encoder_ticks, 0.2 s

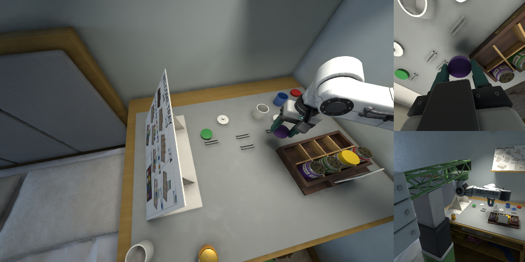R joints 84 85 -103 131 77 -84 82, 700 -186 126, 1 0 -100, -55 -83 -1, 53. Torso joints 435. Base. Head -12 58. Camera 510 181 542, 52 -11 -85, -21 -98 0
3002,3012,878,3537,2927,1097,2978,53,435,0,0,2048,1912,2708

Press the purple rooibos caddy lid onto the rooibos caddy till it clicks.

3099,3032,875,3605,2936,1098,2946,40,434,0,0,2048,1912,2707
